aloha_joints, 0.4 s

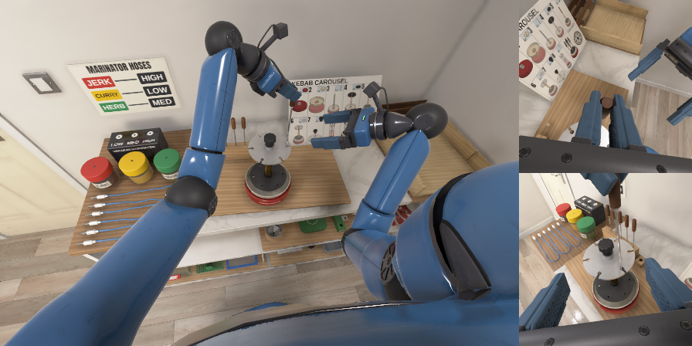R joints 44 21 128 73 -114 146, 476 -331 1278, 62 61 -49, 70 -71 0, 94. L joints -33 60 73 40 -99 141, 569 -276 1343, -2 -75 -67, -100 3 0, 15. Torso joints 793. Base. Camera 100 -24 1709, 56 -19 -81, -32 -95 0
[-0.583, 1.041, 1.269, 0.697, -1.728, 2.454, 0.16, 0.776, 0.371, 2.235, 1.282, -1.994, 2.546, 1.00, 0.793, 0.000, 0.000, 0.000]

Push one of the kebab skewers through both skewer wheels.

[-0.582, 0.961, 1.270, 0.692, -1.667, 2.403, 0.07, 0.776, 0.371, 2.236, 1.282, -1.994, 2.546, 1.00, 0.793, 0.000, 0.000, 0.000]
